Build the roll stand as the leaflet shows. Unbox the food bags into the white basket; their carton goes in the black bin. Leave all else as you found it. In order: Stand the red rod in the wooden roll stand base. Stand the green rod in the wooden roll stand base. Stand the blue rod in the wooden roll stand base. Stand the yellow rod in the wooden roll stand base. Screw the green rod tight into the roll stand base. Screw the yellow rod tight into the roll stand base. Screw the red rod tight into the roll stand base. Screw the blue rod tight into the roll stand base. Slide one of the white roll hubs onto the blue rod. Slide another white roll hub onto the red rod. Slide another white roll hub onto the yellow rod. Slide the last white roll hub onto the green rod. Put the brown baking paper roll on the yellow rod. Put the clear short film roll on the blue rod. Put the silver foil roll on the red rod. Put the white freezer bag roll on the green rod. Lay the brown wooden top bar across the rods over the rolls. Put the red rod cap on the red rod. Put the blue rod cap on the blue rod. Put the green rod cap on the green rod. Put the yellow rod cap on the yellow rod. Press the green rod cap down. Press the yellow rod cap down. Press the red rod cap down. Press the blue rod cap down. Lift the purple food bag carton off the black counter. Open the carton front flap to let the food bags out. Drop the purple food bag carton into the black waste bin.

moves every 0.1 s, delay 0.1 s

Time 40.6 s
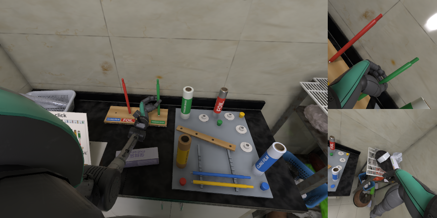C545 R641551272500600500554500584096t515488623i521606624m504606625r487607622l472604602e608514169 L493642404579497561561501421009t515465624i523441625m505442625r490457556l478458551e458604285 E531545

L500501501
L499503500
L499504500m499512495
L499505500
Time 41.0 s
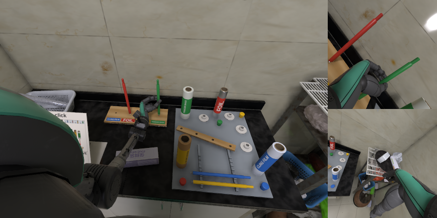C545 R641551272500600500554500584096t515488623i521606624m504606625r487607622l472604602e608514170 L493642405579497561561502421009t516464624i523441625m506441626r490457556l478458551e458603287 E531545

L500505500
hold
hold
L500503499
L500502499
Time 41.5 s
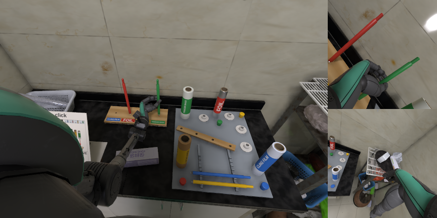C545 R641551272500600500554500584096t515488623i521606624m504606625r487607622l472604602e608514170 L492642405579497561561502421009t516464624i523441625m506442626r490457556l478458551e458603287 E531545

L500501499
L500500499
hold
hold
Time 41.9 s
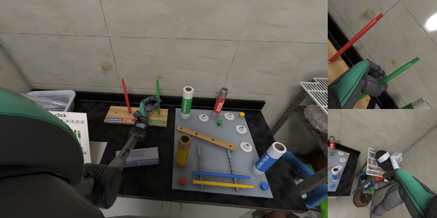C545 R641551272500600500554500584096t515488623i521606624m504606625r487607622l472604602e608514169 L492642405579497561561502421009t515464624i523441625m506441626r490457556l478458551e458603286 E531545

hold
L499501498
L498503497
L499504498
L499505499500500500500
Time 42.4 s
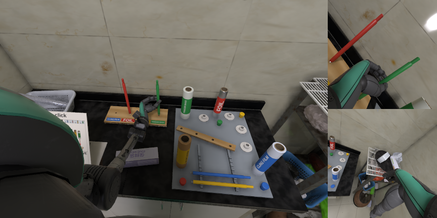C545 R641551272500600500554500584096t515488623i521606624m504606625r487607622l472604602e608514170 L492642404579497561561502421009t516464624i523441625m506441626r490457556l478458551e457604286 E531545

hold
hold
L500505500
hold
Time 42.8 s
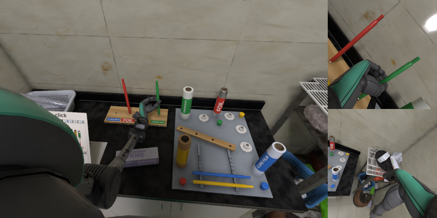C545 R641551272500600500554500584096t515488623i521606624m504606625r487607622l472604602e608514170 L492642404579496561561502421009t516464624i523441625m506441626r490457556l478458551e457603287 E531545

hold
L500503500
L500502500
L500501500
L500500500
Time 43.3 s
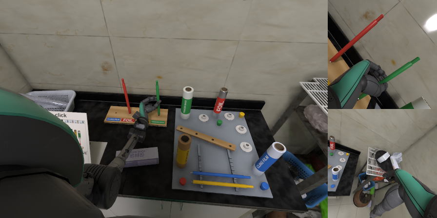C545 R641551272500600500554500584096t515488623i521606624m504606625r487607622l472604602e608514170 L492642404579497561561502421009t516464624i523441625m506441626r490457556l478458551e457604286 E531545

hold
hold
L501497500497500501500
L502495500495500501500
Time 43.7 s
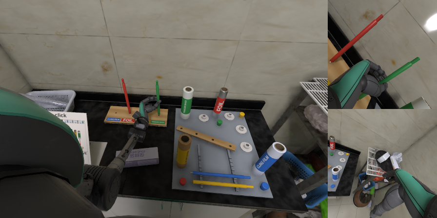C545 R641551272500600500554500584096t515488623i521606624m504606625r487607622l472604602e608514169 L492642404579497561561502421009t515464624i523441625m506441626r490457556l478458551e457604285 E531545

L501496500496500501500
hold
hold
hold
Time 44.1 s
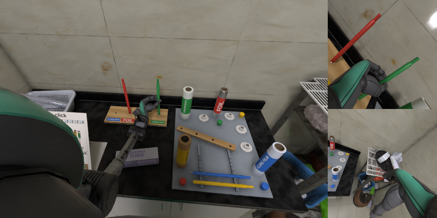C545 R641551272500600500554500584096t515488623i521606624m504606625r487607622l472604602e608514169 L493641404579501561561499421009t515464624i523441625m506441626r490457556l478458551e456605283 E531545

hold
L500500503
L500501505
L500502505
L500503502
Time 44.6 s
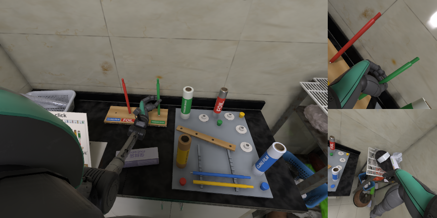C545 R641551272500600500554500584096t515488623i521606624m504606625r487607622l472604602e608514169 L493642405579501561561499421009t515464624i523441625m506441626r490457556l478458551e457604285 E531545

L500503500
L499504499t501479492m499512494
L499504500
hold
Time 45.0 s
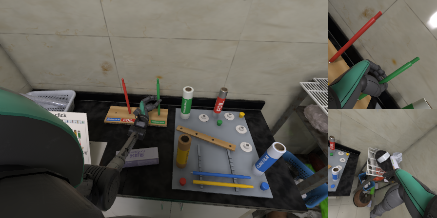C545 R641551272500600501554500584096t515488623i521606624m504606625r487607622l472604602e608514170 L493642406579501561561499421009t515465624i523441625m505442626r490457556l478458551e457604286 E531545

hold
hold
L500502499
L500501499
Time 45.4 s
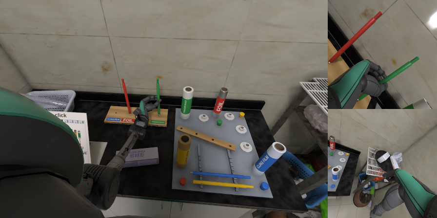C545 R641551272500600500554500584096t515488623i521606624m504606625r487607622l472604602e608514169 L492642406579501561561499421009t515465624i523441625m505442626r490457556l478458551e457604286 E531545

L501500499
L501499499
hold
hold
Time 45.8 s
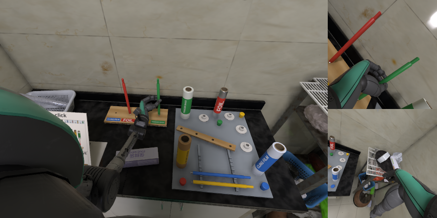C545 R641551272500600500554500584096t515488623i521606624m504606625r487607622l472604602e608514169 L493642405579501561561499421009t515465624i523441625m505442625r490457556l478458551e457604285 E531545

hold
L499497498502500499500
L498495496504500499500
hold
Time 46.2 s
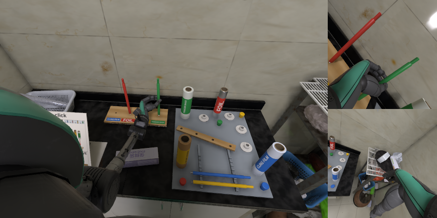C545 R641551272500600500554500584096t515488623i521606624m504606625r487607622l472604602e608514169 L492641404579499561561501421009t515465624i523441625m505442625r490457556l478458551e457604284 E531545

hold
hold
L500501502
L500502502
L500502502
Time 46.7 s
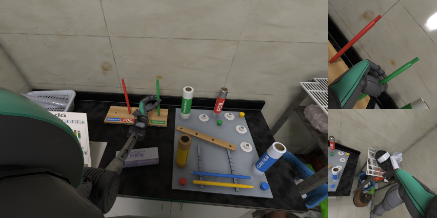C545 R641551272500600500554500584096t515488623i521606624m504606625r487607622l472604602e608514169 L492641405579498561561501421009t515465624i523441625m505442625r490457556l478458551e457604285 E531545

hold
hold
hold
L500500499
hold
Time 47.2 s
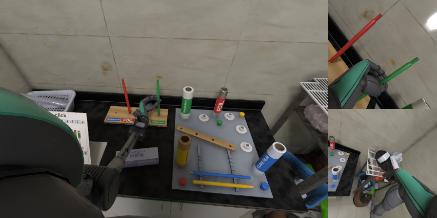C545 R641551272500600500554500584096t515488623i521606624m504606625r487607622l472604602e608514169 L492641405579498561561501421009t515465624i523441625m505442625r490457556l478458551e457604285 E531545

L500501499
L500501499
L500502499
L500503500
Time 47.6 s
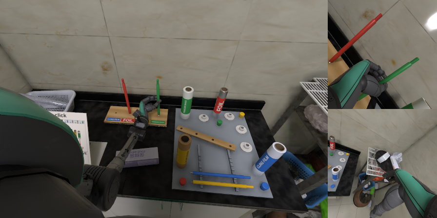C545 R641551272500600500554500584096t515488623i521606624m504606625r487607622l472604602e608514169 L492642405579498561561501421009t515465624i523441625m505442625r490457556l478458551e457604285 E531545

L500504500t501479492i499512495
L499503501
hold
L500502500i498510496m500510495
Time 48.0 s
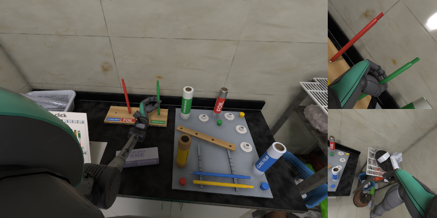C545 R641551272500600500554500584096t515488623i521606624m504606625r487607622l472604602e608514170 L492643405579498561561501421008t515466624i524442625m505443625r490457556l478458551e457603287 E531545

L500502500500500500500
hold
hold
L499502499t500483494i498508497m500507497
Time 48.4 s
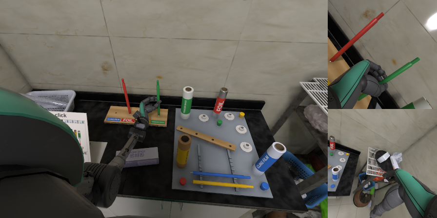C545 R641551272500600500554500584096t515488623i521606624m504606625r487607622l472604602e608514169 L492643405579498561561501421010t515466624i524442625m505442625r490457556l478458551e457603287 E531545

L498502499t500494498i499503499m500503499
L498502499t500501500i500499500m500499500
Lt500501500
Lt500501500i500498500m500498500
Lt499502500i500498500m500498500
Lt499505500i500494500m500494500r500501501l500501501
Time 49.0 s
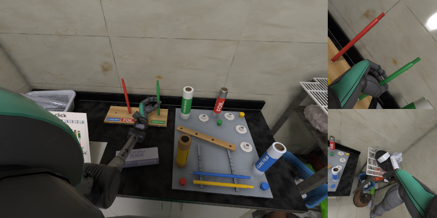C545 R641551272500600500554500584096t515488623i521606624m504606625r487607622l472604602e608514169 L492644404579498561561501421016t515469625i524439625m505439625r490457556l478458551e457603286 E531545

Lt499508500i500492501m500491500r500500503l500500503
Lt500506500m501493500r500501504l500501504
Li500496500m501496500l501502506
Lr500503504l501502503
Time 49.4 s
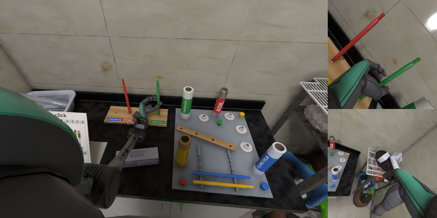C545 R641551272500600500554500584096t515488623i521606624m504606625r487607622l472604602e608514169 L492644404579498561561501421030t515476625i524431625m506431625r490458561l478460557e457603286 E531545

L497499497t500497500i500502500m500502500r500502504l501500502e501502494
L486499484499501501500l501500502e490508477
L479497471498503503500r500500502e476512461
L491490466495506507500r500500502
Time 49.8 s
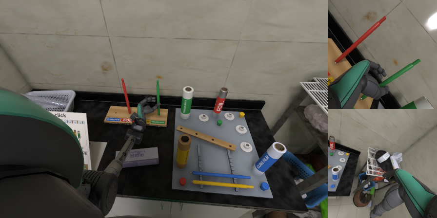C545 R641551272499600500554500584096t515488623i521606624m504606625r487607622l472604602e608514169 L486643397581502559559501419025t515473625i524434626m506433625r490460565l479460559e452606278 E531545

L510483467492509509500
L524480469491510511500
L528481471491510512500
L529481472492510513500
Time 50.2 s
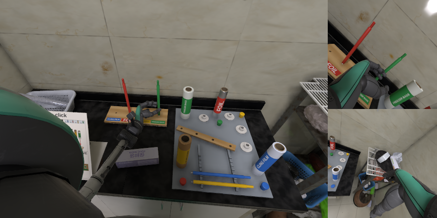C545 R641551272500600500554500584096t515488623i521606624m504606625r487607622l472604602e608514169 L495636384586523546548499412025t515473625i524434626m506433625r490460566l479460559e437606266 E531545

L529481472492511513500
L529481472492511514500
L528482472493510515500e462481522
L528482472494510515500e470482526
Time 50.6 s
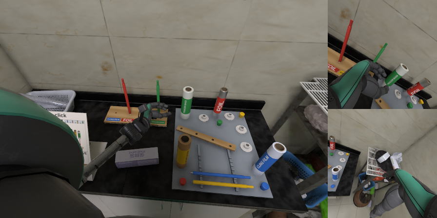C545 R641550272500600500554500584096t515488623i521606624m504606625r487607622l472604602e608514169 L507629371584544531535498406025t515473625i524434626m506433625r490460566l479460559e420600270 E531545

L529482473494510515500e478483529
L530482473494510516500
L529482473495509517500
L529484472495509517500
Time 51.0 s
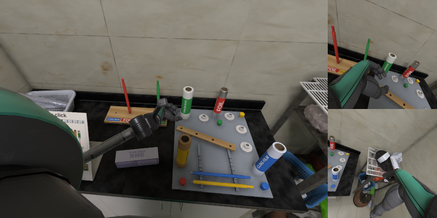C545 R641550272500600500554500584096t515488623i521606624m504606625r487607622l472604602e608514169 L518623359575564517524498403025t515473625i524434626m506433625r490460566l479460559e415595281 E531545

L529486472496509517500
L529490472497509517500e520501524
L530494472497509517500e526504522
L531498472497508517500e533506519
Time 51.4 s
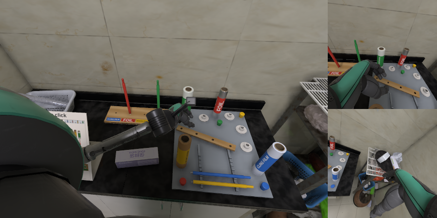C545 R641550272500600500554500584096t515488623i521606624m504606625r487607622l472604602e608514169 L530620347558581506512498401025t515473625i524434626m506433625r490460566l479460559e423596290 E531545

L531502472498508518500
L531506472498508518500
L531510471499508518500
L530518471500507518500
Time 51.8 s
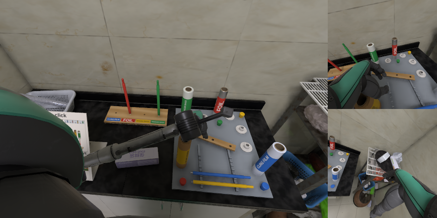C545 R641551272500600500554500584096t515488623i521606624m504606625r487607622l472604602e608514169 L540623336539592500503498400025t515473625i524434626m506433625r490460566l479460559e440599294 E531545

L530527471501507518500
L529536473501506517500
L527541474501506516500e538502496
L525544476501505515500e536500494
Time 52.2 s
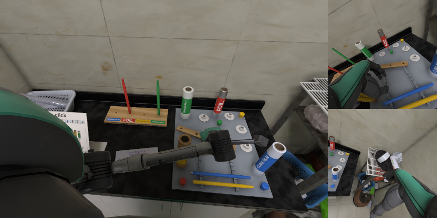C545 R641551272500600500554500584096t515488623i521606624m504606625r487607622l472604602e608514169 L551637324515599499494500400025t515473625i524434626m506433625r490460566l479460559e457601293 E531545

L522544478501504513500
L516539484501503509500
L509532492501502505500
L503523497
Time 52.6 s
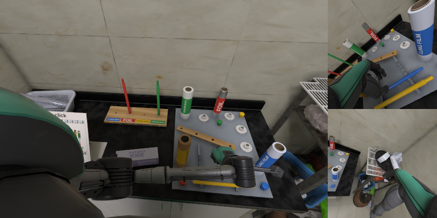C545 R641551272500600500554500584096t515488623i521606624m504606625r487607622l472604602e608514169 L557654317500600500489500401025t515473625i524434626m506433625r490460566l479460559e468601289 E531545

L500516499
L499511500
L499507501
L500503500
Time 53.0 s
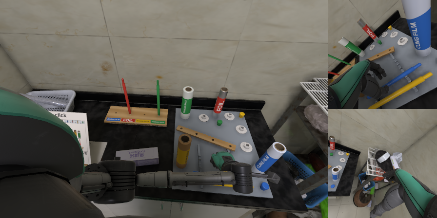C545 R641550272500600500554500584096t515488623i521606624m504606625r487607622l472604602e608514169 L557659317500600500489500401025t515473625i524434626m506433625r490460566l479460559e469601287 E531545

hold
hold
L500501500
L500511501
L500521501
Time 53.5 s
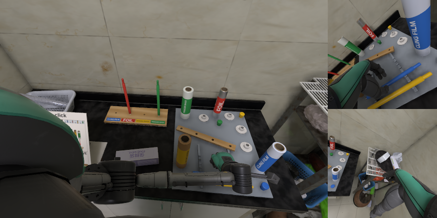C545 R641551272500600500554500584096t515488623i521606624m504606625r487607622l472604602e608514169 L558660317501600500489500401025t515473625i524434626m506433625r490460566l479460559e469601287 E531545

L500522500
L500516500
L500508500
hold
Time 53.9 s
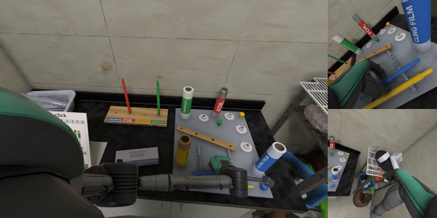C545 R641551272500600500554500584096t515488623i521606624m504606625r487607622l472604602e608514169 L557668317500600500489500401025t515473625i524434626m506433625r490460566l479460559e470601286 E531545

hold
hold
L500501500t500494500i500506500m501505500
L500502500
Lt500494500i500506500m500505500
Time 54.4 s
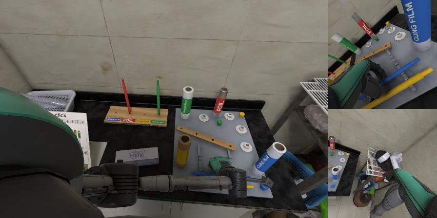C545 R641551272500600500554500584096t515488623i521606624m504606625r487607622l472604602e608514169 L558668317500600500489500401017t515469625i524438626m507437626r490460566l479460559e471601286 E531545

Lt500494500i500506500m500506500
Lt500495500i500506500m500506500
Lt500498499i499503499m500501499
Lt501489496i498506497m499504497r500499499
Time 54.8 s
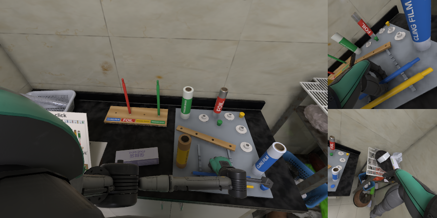C545 R641551272500600500554500584096t515488623i521606624m504606625r487607622l472604602e608514169 L558668317501600500489500401011t515467625i525441627m507441626r490460566l479460559e471601286 E531545

Lt502480492i497510495m499508495r500500497l500500497
Lt503474490i497513495m499511495r500500497
Lr500500497
Lt503476490r500500497l501499498
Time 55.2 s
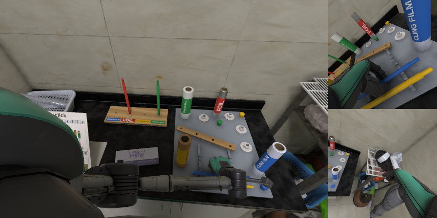C545 R641551272500600500554500584096t515488623i521606624m504606625r487607622l472604602e608514169 L558668317500600500489500401009t515465624i523441626m506441625r490460563l478460557e471601286 E531545

L500498500i498514495l501499498
L500491500r500500497l501499498
L500480500m500511495l500500498e495499507
L500464500r500499497l500500498e493498510
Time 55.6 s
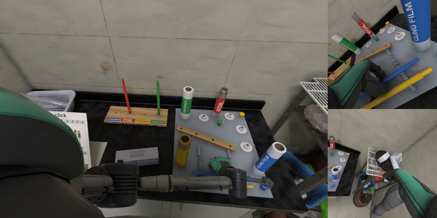C545 R641551272500600500554500584096t515488623i521606624m504606625r487607622l472604602e608514169 L558666317501600500489500401009t515464624i523441626m506441625r490460559l479459554e470601287 E531545

L500450500e494497510
L500439500l500499498e496496510
L500435500e501495511
L499433501500501501500r500499499e505493512
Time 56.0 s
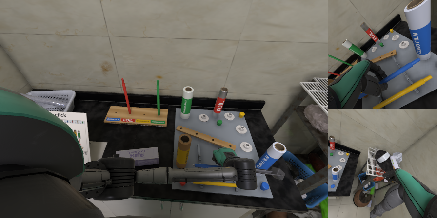C545 R641550272500600500554500584096t515488623i521606624m504606625r487607622l472604602e608514169 L558642317501600501489501401009t515464624i523441626m507441625r490459557l478459551e468600291 E531545

L497433503500502502500e508491514
L489442511502505506500e504488519
L480454522504510511500r499498499e498486525
L474466530506513516500e491484529
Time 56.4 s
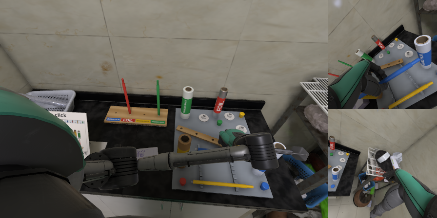C545 R641551272499600500554500584096t515488623i521606624m504606625r487607622l472604602e608514169 L553618322494600504482503402009t515464624i523441626m507441625r490458556l478458551e469595299 E531545

L471476532506515518500e486483529
L470481532506515519500
L470482531505515520500
L471482530505515521500
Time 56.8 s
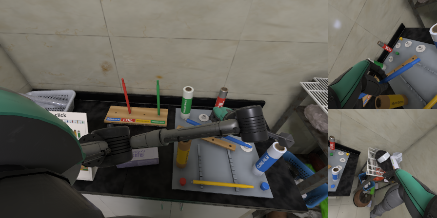C545 R641550272500600500554500584096t515488623i521606624m504606625r487607622l472604602e608514169 L540609336470594517460504408009t515464624i523441626m507441625r490457556l478458551e463588310 E531545

L471482530505514521500
L471483529504514521500
L471483528503513522500
L471484528503513523500
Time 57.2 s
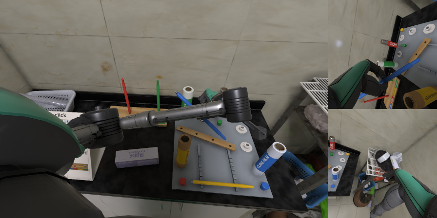C545 R641550272500600500554500584096t515488623i521606624m504606625r487607622l472604602e608514169 L528601349448580531443495418009t515464624i523441626m507441625r490457556l478458551e456581318 E531545

L471484527503513523500
L471486526502513523500
L471488525501512524500e481478513
L471491525501512525500
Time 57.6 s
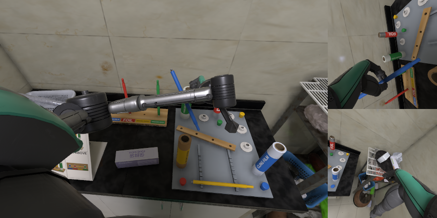C545 R641550272500600500554500584096t515488623i521606624m504606625r487607622l472604602e608514169 L516595360432558545433477429009t515464624i523441626m507441625r490457556l478458551e449572324 E531545

L471493525500511525500
L471496523499511525500
L471496522499511525500
L471496522498510526500
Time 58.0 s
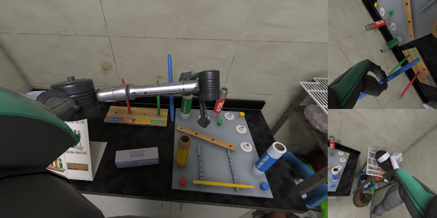C545 R641550272500600500554500584096t515488623i521606624m504606625r487607622l472604602e608514169 L503592371424531557436453440009t515464624i523441626m507441625r490457556l478458551e441566326 E531545

L471496522498509526500
L471497520497509526500
L472497519497509525500
L481498513497506517500
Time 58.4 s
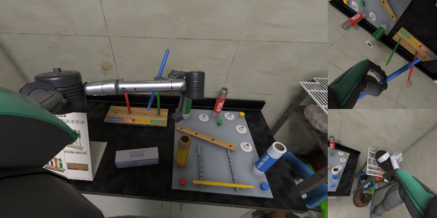C545 R641550272500600500554500584096t515488623i521606624m504606625r487607622l472604602e608514169 L493590379425507565448432448009t515464624i523441626m507441625r490457556l478458551e435561327 E531545

hold
L500499500500500501500
hold
L499499500500500501500
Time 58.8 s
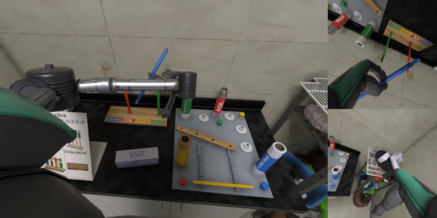C545 R641550272500600500554500584096t515488623i521606624m504606625r487607622l472604602e608514169 L490589382427500568454426450009t515464624i523441626m507441625r490457556l478458551e434560327 E531545

L490498506498503510500
L479496512497506521500
L472495516495507527500
L470495517494507528500
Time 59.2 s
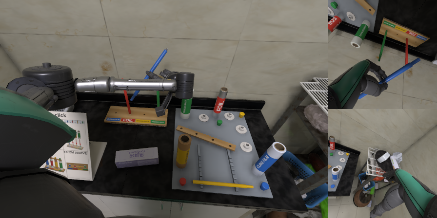C545 R641551272499600500554500584096t515488623i521606624m504606625r487607622l472604602e608514169 L485588385432488572467417454009t515464624i523441626m507441625r490457556l478458551e430558327 E531545

L470495517493506528500
L471496516493505528500
L472495515492505528500
L471495514491505528500
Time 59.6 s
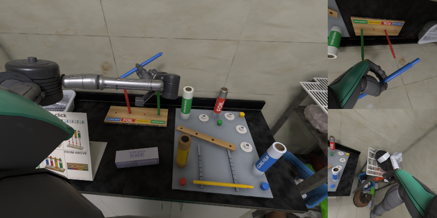C545 R641550272500600500554500584096t515488623i521606624m504606625r487607622l472604602e608514169 L474585393447470579499407464009t515464624i523441626m507441625r490457556l478458551e424554326 E531545

L471495514490504528500e484487496
L471494513490504528500
L471494512490503528500
L472494511489502529500
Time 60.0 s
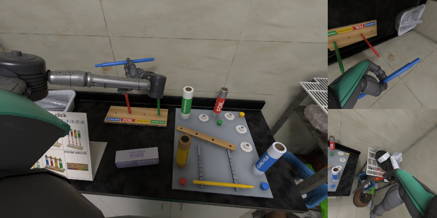C545 R641550272500600500554500584096t515488623i521606624m504606625r487607622l472604602e608514169 L461583399469462587540412476009t515464624i523441626m507441625r490457556l478458551e418550324 E531545

L473493511488502529500
L473493510488502528500
L472493510488501528500
L473493509487500528500
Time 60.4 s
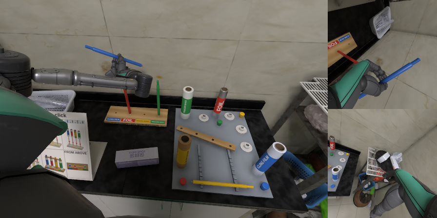C545 R641550272499600500554500584096t515488623i521606624m504606625r487607622l472604602e608514169 L451580404486467593572432487009t515464624i523441626m507441625r490457556l478458551e412547321 E531545

L474494508486500528500
L475497507486500528500
L475511507486499527500
L477528506486498526500
